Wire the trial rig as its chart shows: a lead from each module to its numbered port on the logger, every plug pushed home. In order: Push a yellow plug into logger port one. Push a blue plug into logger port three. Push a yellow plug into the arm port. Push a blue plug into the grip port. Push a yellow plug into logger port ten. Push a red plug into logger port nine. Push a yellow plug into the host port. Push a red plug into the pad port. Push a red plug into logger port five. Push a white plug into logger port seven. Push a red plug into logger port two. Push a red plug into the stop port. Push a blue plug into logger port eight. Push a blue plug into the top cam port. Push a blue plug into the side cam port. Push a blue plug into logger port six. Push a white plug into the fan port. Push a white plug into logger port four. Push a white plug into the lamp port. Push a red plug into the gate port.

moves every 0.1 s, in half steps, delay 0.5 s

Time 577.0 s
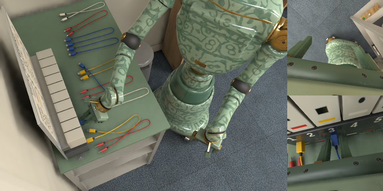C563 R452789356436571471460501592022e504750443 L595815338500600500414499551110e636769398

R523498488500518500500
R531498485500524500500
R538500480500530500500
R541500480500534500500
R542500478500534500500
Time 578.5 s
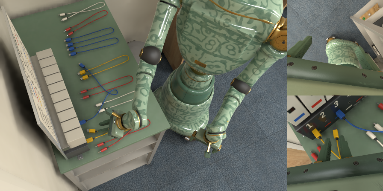C563 R472785347429571507512502599022e527737414 L595815338500600500414499551110e636769398

R465542504
R466540503
R473530504e506436463
R485514503e506454474
hold
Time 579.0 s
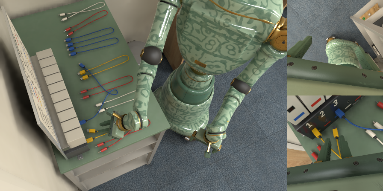C563 R471787348429571506511502599022e525736414 L595815338499600500414499551110e636769398

hold
hold
hold
hold
R503502500500494500500e486548532
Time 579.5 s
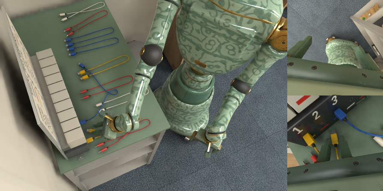C563 R464795349429571506510502599022e526726408 L595815338499600500414499551110e636769398

R506504502501488498500e479580556
R505506510503484500500
R502502510502482501500
R503502505502480501500
R503504505503480500500
R503504505503484500500
